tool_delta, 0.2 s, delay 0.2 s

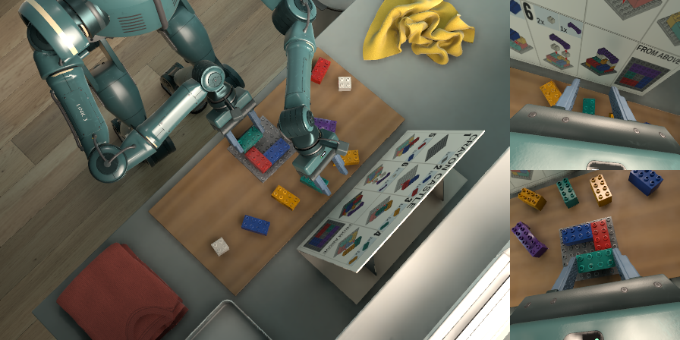R -42 1656 631, 43 80 -43, -71 0 -71, 62. L 158 1600 503, 44 82 -37, -63 -1 -78, 54. Base. Camera 1711, -2 95 31, 100 2 0

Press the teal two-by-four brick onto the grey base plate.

R494500512500500500489 L500500500 B500500500
